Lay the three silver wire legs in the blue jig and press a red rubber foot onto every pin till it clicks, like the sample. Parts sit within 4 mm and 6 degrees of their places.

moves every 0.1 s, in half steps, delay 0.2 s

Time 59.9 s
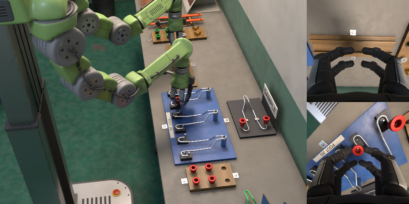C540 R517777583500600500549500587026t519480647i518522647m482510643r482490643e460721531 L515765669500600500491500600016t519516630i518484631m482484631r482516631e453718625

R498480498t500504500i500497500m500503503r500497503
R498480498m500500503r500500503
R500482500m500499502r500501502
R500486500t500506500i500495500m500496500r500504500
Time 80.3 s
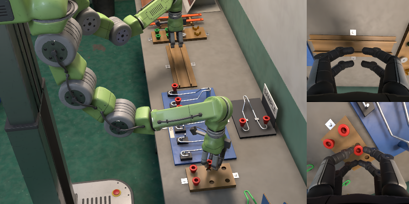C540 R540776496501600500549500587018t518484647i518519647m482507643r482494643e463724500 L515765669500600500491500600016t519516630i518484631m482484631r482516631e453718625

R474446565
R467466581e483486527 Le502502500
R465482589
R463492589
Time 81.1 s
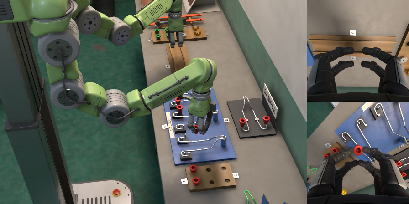C540 R529759525501600500549500587018t518485647i518518647m482507643r482494643e457721509 L515765669500600500491500600016t519516630i518484631m482484631r482516631e453719625

R472504565
R478512551
R483522537
R491526518
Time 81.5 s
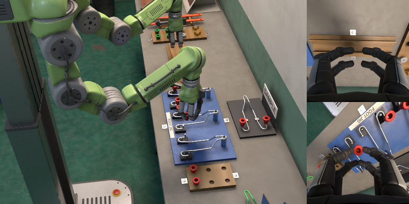C540 R523760542501600500549500587018t518485647i518518647m482507643r482494643e455722514 L515765669500600500491500600016t519516630i518484631m482484631r482516631e453719625

R496524504
R498516498
hold
hold
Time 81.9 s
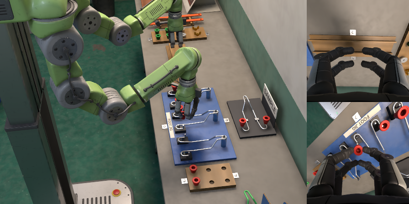C540 R521765548500600500549500587018t518485647i518518647m482507643r482494643e454724515 L515765669500600500491500600016t519516630i518484631m482484631r482516631e453719625

hold
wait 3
R498498496
hold
hold
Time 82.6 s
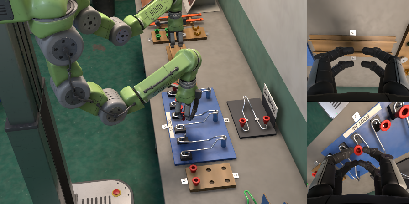C540 R521766548500600500549500587018t518485647i518518647m482507643r482494643e454725515 L515765669500600500491500600016t519516630i518484631m482484631r482516631e453719625

hold
hold
Rt500508497i500485494
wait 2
R498514496
R498528496
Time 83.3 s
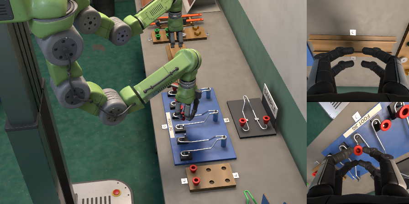C540 R521766547500600500549500587018t518484647i518518646m482507643r482494643e453725515 L515765669500600500491500600016t519516630i518484631m482484631r482516631e453719625

R498528496
R498522498
R498518498
R498516498
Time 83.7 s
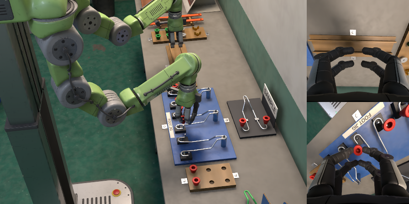C540 R521771547500600500549500587018t518484647i518518646m482507643r482494643e453726514 L515765669500600500491500600016t519516630i518484631m482484631r482516631e453719625

hold
hold
R498512496
R500522498t500508497i500490497m500498499r500502499
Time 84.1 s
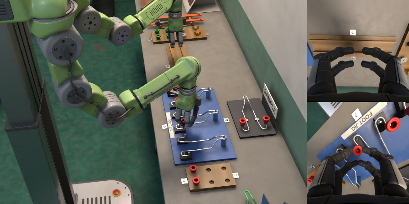C540 R521774547500600500549500587018t518483647i518517646m482507643r482494643e452727514 L515765669500600500491500600016t519516630i518484631m482484631r482516631e453719625

R498518498t500503499i500496499m500499500r500501500
Rt500500499i500499500m500501500r500499500
Rt500499500i500500499
R498500496t500499500i500500499m500502500r500498500
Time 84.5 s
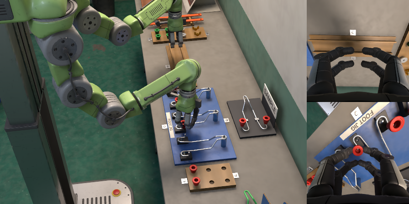C540 R521777547500600500549500587021t518482647i518519646m482507643r482493643e452727514 L515765669500600500491500600016t519516630i518484631m482484631r482516631e453719625

R498496498t500498500i500501500m500503500r500497500
R498492498t500495500i500504500m500509501r500491501
R498484498t500494499i500507500m500512502r500487502
R498480498t500504500i500499501m500503503r500497503
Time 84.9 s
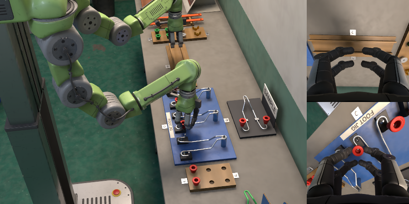C540 R521777547500600500549500587025t518480647i518521646m482509643r482492643e452727514 L515765669500600500491500600016t519516630i518484631m482484631r482516631e453719625

R500480498m500500502r500500502
R502482498t500505500m500498501r500502501
R500486498t500506499i500494499m500496500r500504500
R498490498t500506499i500494499m500496500r500504500
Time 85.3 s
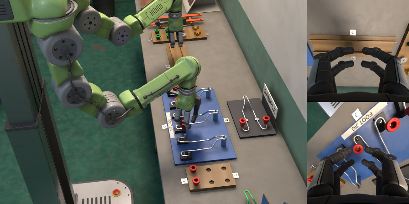C540 R521773547500600500549500587027t518480647i518523647m482516646r482484646e452727514 L515765669500600500491500600016t519516630i518484631m482484631r482516631e453719625

Rt500505500i500494500m500496500r500504500
R498500498t500504500m500496500r500504500
R498502498t500504500i500496500
R498502498i500495500
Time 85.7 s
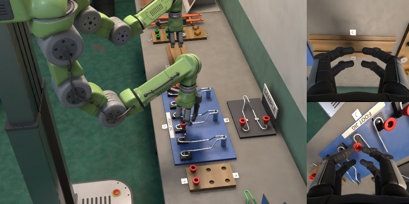C540 R521771547500600500549500587014t518487646i518517646m482512646r482488646e453726514 L515765669500600500491500600016t519516630i518484631m482484631r482516631e453719625

R500504498t500501499i500497499r500502499
R500506498t500504498i500493497m500493497r500507497
R498506498t500499500i500499500m500499500r500501500
R496510498t500503500i500495499m500496499r500504499
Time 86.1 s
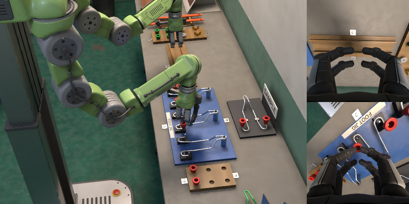C540 R521772547500600500549500587006t518490646i518512647m482510646r482490646e453726514 L515765669500600500491500600016t519516630i518484631m482484631r482516631e453719625

R494518496t500505498i500492497m500492497r500507497
R494522496t500508497i500489495m500489495r500511495
R492532494i500492497
R490538494t500501500i500497499m500495498r500505498
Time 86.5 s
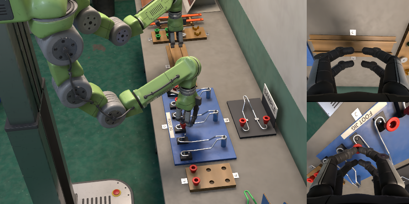C540 R521774547501600500549499587000t518494644i518507644m482506645r482494645e452727514 L514765669500600500491500600016t519516630i518484631m482484631r482516631e453718625

R490538494
Rt500500502
hold
hold
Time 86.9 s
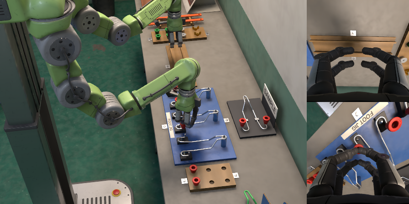C540 R520775547501600502549498587000t518495642i518507643m482506645r482494645e452727514 L514765668500600500491500600016t519516630i518484631m482484631r482516631e453718625

R496514498
R500492496
R503470476
R506452448i500495499
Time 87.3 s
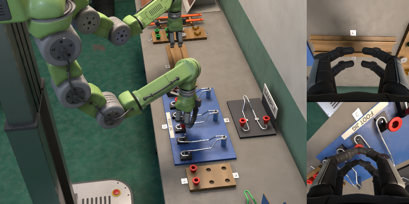C540 R520775546500600501549499587000t518496643i518507644m482506645r482494645e453727514 L514765668500600500491500600016t519516630i518484631m482484631r482516631e453719625

R506464420t500497500i500501500m500501499r500499499
R507486400t500487501i500511502m500511501r500488501
R509498394t500482501i500518501m500519501r500481501
R511500396t500484501i500517501
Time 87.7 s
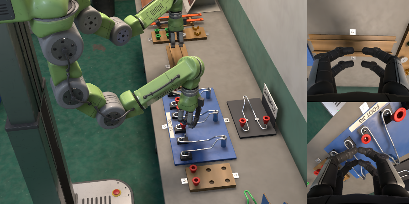C540 R522768537500600501549499587000t518493645i518507645m482507645r482494645e452726511 L515765669500600500491500600016t519516630i518484631m482484631r482516631e453719625

R511502398i500511501r500489501
R511500398m500505500
R509500398
R507500398i500501500
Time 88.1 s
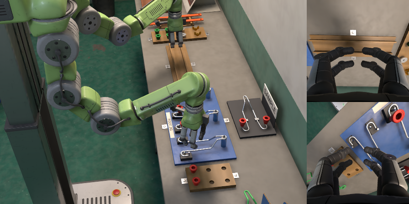C540 R525768513500600501549499587033t518475646i518524646m482524646r482476646e450726505 L515765669500600500491500600016t519516630i518484631m482484631r482516631e453719625

R507500406
R507502418
R506508434
R504516452
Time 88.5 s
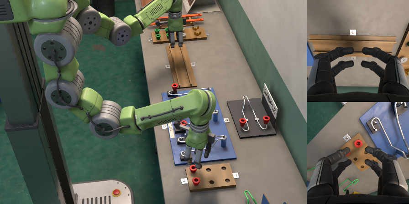C540 R527768489500600501549499587036t518474646i518526647m482526646r482475647e453725498 L515765669500600500491500600016t519516630i518484631m482484631r482516631e453719625

R503518474
R500516492
R498510500
R496506500
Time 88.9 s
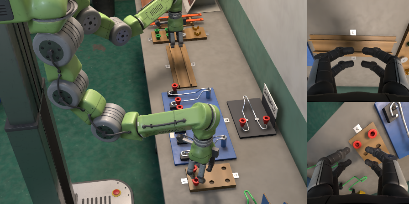C540 R528771481500600501549499587036t518474646i518526647m482526646r482475647e454725496 L515765669500600500491500600016t519516630i518484631m482484631r482516631e453719625

hold
hold
R500500500
hold
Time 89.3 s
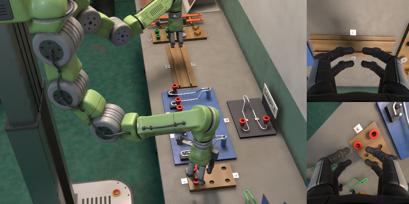C540 R528773481500600500549500587036t518474646i518526647m482526646r482475647e454725496 L515765669500600500491500600016t519516630i518484631m482484631r482516631e453719625

R498502500
R498512500
R498524498
R498530498
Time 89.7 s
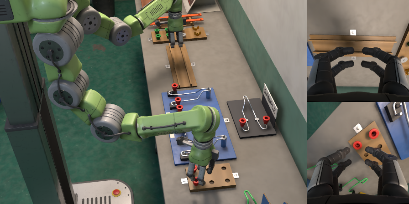C540 R528773481500600500549500587036t518474646i518526647m482526646r482475647e454726496 L515765669500600500491500600016t519516630i518484631m482484631r482516631e453719625

R498530498
R498522498
R498514500t500502500i500497500m500498500r500503500
R498508500t500508500i500491500m500492500r500508500
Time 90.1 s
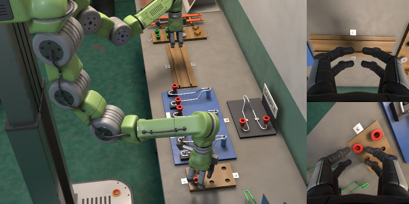C540 R528779481500600500549500587036t518474646i518526647m482526646r482475647e453727496 L515765669500600500491500600016t519516630i518484631m482484631r482516631e453719625

R498504500t500512500i500488500m500488500r500512500
Rt500506500i500495500m500495500r500505500
Rt500502499i500494498m500496498r500505498
Rt500505497i500489495m500494497r500507496
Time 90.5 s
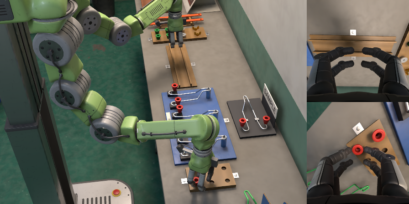C540 R528782481500600500549500587024t518480647i518520647m482520647r482481647e453727496 L515765669500600500491500600016t519516630i518484631m482484631r482516631e453719625

R500498498t500508496i500487494m500491496r500510495
R500490498i500489496
R498478500t500510497i500488496m500494498r500506498
R498466500r500503500
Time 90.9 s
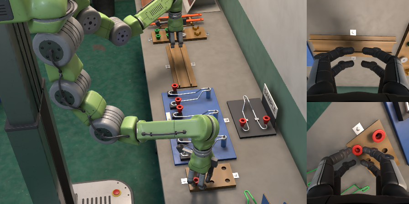C540 R528781481500600500549500587021t518481646i518518646m482511643r482491643e453727496 L515765669500600500491500600016t519516630i518484631m482484631r482516631e453719625

R498454502
R496434514
R493420532
R492432562
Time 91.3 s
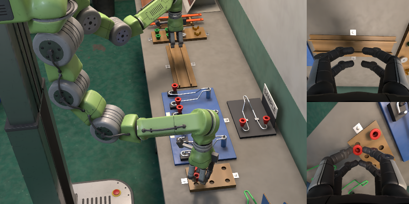C540 R528775481501600500549500587019t518482646i518518646m482508642r482494642e453726496 L515765669500600500491500600016t519516630i518484631m482484631r482516631e453719625

R489458590500500502500
R485480603e491486528 Le502502500
R485492607e491488526
R485498607e493490526 Le502500500
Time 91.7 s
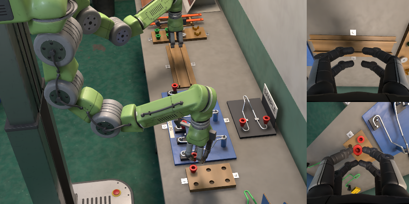C540 R527761494501600500549500587019t518482646i518517646m482508642r482494642e453723500 L515765669500600500491500600016t519516630i518484631m482484631r482516631e453719625

R485500605
R485502597
R487504586
R490514568
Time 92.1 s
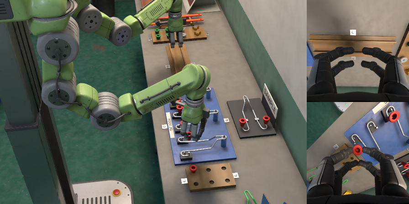C540 R523760520500600499549501587019t518483646i518517646m482508642r482494642e451721507 L515765669500600500491500600016t519516630i518484631m482484631r482516631e453719625

R494522548
R495526524
R498524506
R498514498
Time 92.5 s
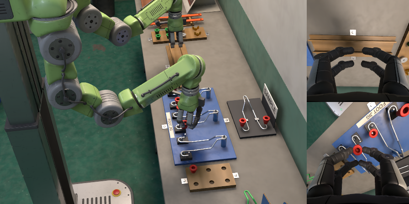C540 R522763533500600499549501587019t518483646i518517646m482508642r482494642e452723510 L515765669500600500491500600016t519516630i518484631m482484631r482516631e453719625

R498504496
hold
hold
hold
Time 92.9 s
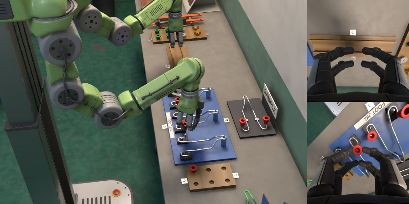C540 R522767535500600500549500587019t518483646i518517646m482508642r482494642e451724510 L515765669500600500491500600016t519516630i518484631m482484631r482516631e453719625

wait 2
R500512498
R500524498
R500526500
R500520500
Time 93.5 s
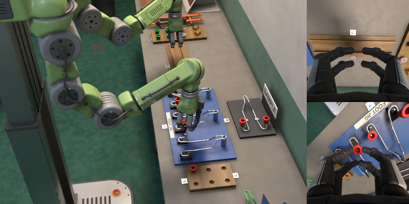C540 R522768534500600500549500587019t518483646i518517646m482508642r482494642e451725510 L515765669500600500491500600016t519516630i518484631m482484631r482516631e453719625

R498516498
R496514498
R498508498
hold
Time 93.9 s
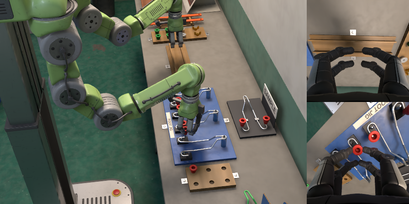C540 R522773535500600500549500587021t518482646i518518646m482508642r482494642e450726510 L515765669500600500491500600016t519516630i518484631m482484631r482516631e453719625

hold
R498508498498500500500
R498518500t500507498i500490497m500499500
R498514500498500500500t500502499i500496499r500501500
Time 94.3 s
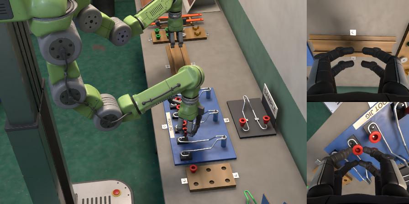C540 R522774535500600500549500587022t518481646i518519646m482508642r482494642e450726510 L515765669500600500491500600016t519516630i518484631m482484631r482516631e453719625

R498506498t500499500i500501500m500501500r500499500
R498502498t500499500r500498500
R498498498t500498500i500502500m500502500r500497500
R498494498t500498500i500502500m500503500r500497500
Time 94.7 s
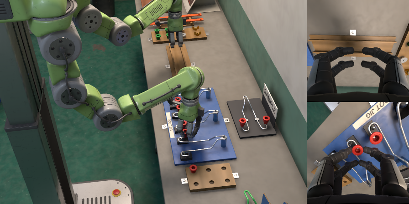C540 R522777535500600498549502587024t518480646i518520646m482509643r482493643e450727510 L514765669500600500491500600016t519516630i518484631m482484631r482516631e453719625

R498492498t500495500i500505500m500508501r500492501
R498486498t500497500i500504500m500511503r500488503
R498480498t500503500i500497500m500504504r500496504
R498480498502500500500m500501503r500499503
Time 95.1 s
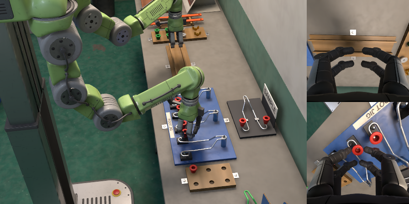C540 R522776535500600498549502587029t518477647i518523647m482512643r482490643e450726510 L515765669500600500491500600016t519516630i518484631m482484631r482516631e453719625

R498484498504500500500t500505500
R500486498t500505500i500495500m500495500r500504500
R500490498t500505500i500495500m500495500r500505500
Rt500505500i500495500m500495500r500505500
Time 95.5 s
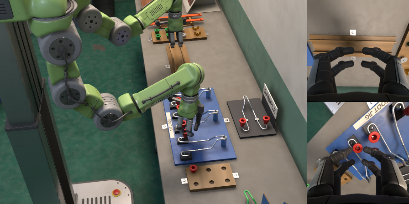C540 R522772535500600500549500587024t518480647i518520647m482517647r482484647e450726510 L515765669500600500491500600016t519516630i518484631m482484631r482516631e453719625

R498500498t500505500i500495500m500496500r500504500
Rt500505500i500495500m500497500
R498502498t500504500i500495500
R498504498t500501499i500497499m500497499r500503499
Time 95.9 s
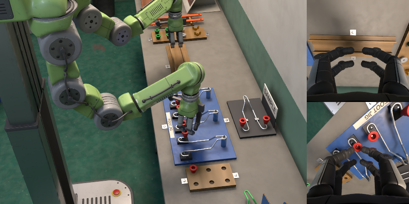C540 R522771535500600500549500587013t518486647i518515647m482512647r482489647e451725510 L515765669500600500491500600016t519516630i518484631m482484631r482516631e453719625

R498506498t500505498i500493497m500492497r500508497
R498508498t500501499i500498499m500498499r500502499
R498510498t500504499i500494498m500495498r500505498
R496516498t500506498i500492497m500491496r500509496
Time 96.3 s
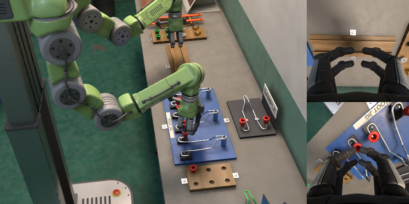C540 R522773535500600500549500587001t518491645i518509645m482507645r482493645e450726510 L515765669500600500491500600016t519516630i518484631m482484631r482516631e453719625

R492522496t500507497i500490496m500489495r500511495
R488530494
R488538494t500501500i500496499m500495498r500505498
Ri500497500
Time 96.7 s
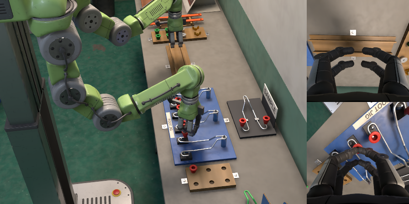C540 R522774535500600500549500587000t518494644i518506644m482506645r482494645e450726510 L514765669500600500491500600016t519516630i518484631m482484631r482516631e453719625

R490536496
hold
hold
R494516498
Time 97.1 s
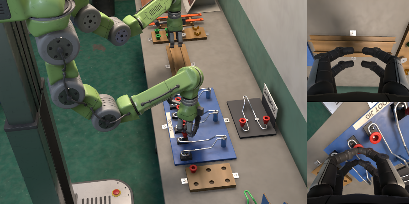C540 R522775535500600501549499587000t518496642i518506643m482506645r482494645e450726510 L514765669500600500491500600016t519516630i518484631m482484631r482516631e453719625

R498494496
R501470478
R505452454i500496499
R506462428t501497501i500502500m500501499r500499499
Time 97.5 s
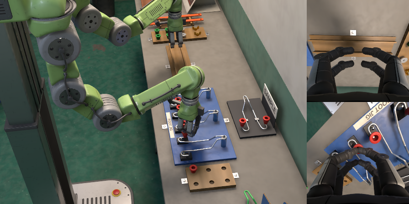C540 R522774534499600501549500587000t518494644i518507644m482506645r482494645e451726510 L515766669500600500491500600016t519516630i518484631m482484631r482516631e453719626

R507484410t501488502i500512501m500511501r500488501
R509496402t500482502i500519502m500518502r500481502
R511502402t500484501m500518501r500482501
R511504412i500511501
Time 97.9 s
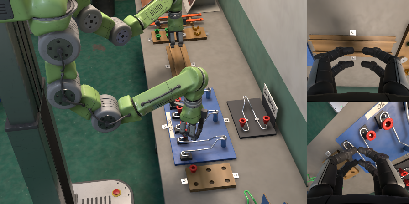C540 R524767520500600501549499587003t519490646i518509645m482509645r482492645e450725506 L514765669500600500491500600016t519516630i518484631m482484631r482516631e453719625

R510504422m500505500r500495500
R506510438
R503516454
R499518476
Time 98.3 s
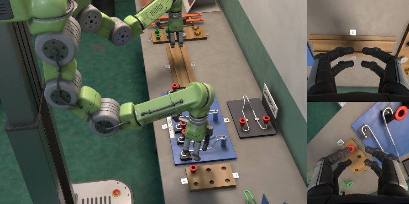C540 R526768501500600501549499587035t519474647i518525647m482525646r482475646e451724501 L515765669500600500491500600016t519516630i518484631m482484631r482516631e453719625

R500516492
R498512498
R498506500
R498502500
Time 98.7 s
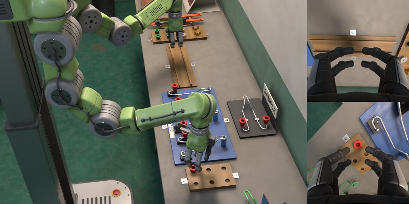C540 R527772494500600500549500587036t519474647i518526647m482526647r482474647e452725500 L515765669500600500491500600016t519516630i518484631m482484631r482516631e453719625

hold
hold
hold
R498514500
R498528500
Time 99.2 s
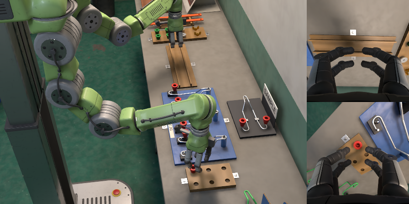C540 R527773494500600500549500587036t519474647i518526647m482526647r482474647e451725500 L515765669500600500491500600016t519516630i518484631m482484631r482516631e453719625

R498532500
R498528500
R498522500
R498514498t500503500i500496500m500497500r500503500
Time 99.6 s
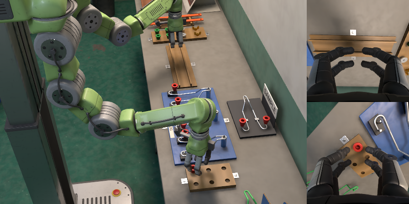C540 R527778495499600500549500587036t519474647i518526647m482526647r482474647e451726500 L515765669500600500491500600016t519516630i518484631m482484631r482516631e453719625

R498508498t500508500i500491500m500491500r500508500
Rt500512500i500487500m500488500r500512500
R498502500t500502500i500497499m500497499r500503499
Rt500504498i500492497m500494498r500506498
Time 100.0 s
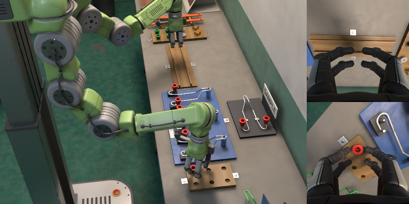C540 R527782495500600500549500587030t519477647i518523647m482523647r482476647e450727500 L515765669500600500491500600016t519516630i518484631m482484631r482516631e453719625

Rt500507497i500488495m500492496r500508496
R498498498t500509496i500487495m500490496r500510496
R498488498t500510497i500486496m500491497r500509497
R498478498
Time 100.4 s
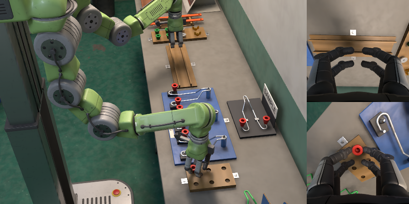C540 R527782495500600500549500587022t519480646i518519646m482515645r482485645e450727500 L515765669500600500491500600016t519516630i518484631m482484631r482516631e453719625

R498466500i500487496
R498452500
R498428506
R497412516
